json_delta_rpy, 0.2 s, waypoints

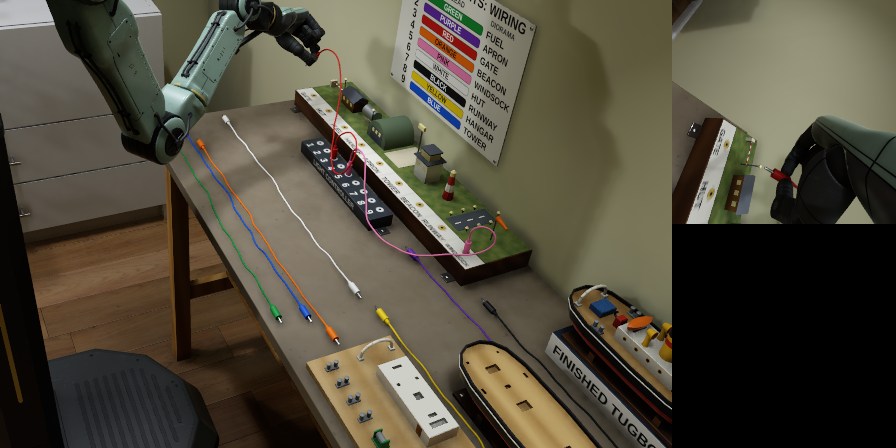R 655 300 167, 66 -37 -65, 54 84 7, 0, tips 22 44 127, 25 67 130, 8 54 76, -14 51 67. Base. Camera -91 -1141 916, 41 69 -60, 89 -44 10

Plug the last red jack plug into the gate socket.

{"arm": {"position": {"x": 31.7, "y": 30.8, "z": -14.6}, "rotation": {"roll": -4.1, "pitch": -8.6, "yaw": 10.8}, "thumb": {"thumb_x": 2.7, "thumb_y": 15.1, "thumb_z": -8.1}, "index": {"index_x": 3.7, "index_y": -15.9, "index_z": -9.9}, "middle": {"middle_x": 0.0, "middle_y": -0.8, "middle_z": 0.6}, "ring": {"ring_x": 0.1, "ring_y": -0.8, "ring_z": 0.4}}}
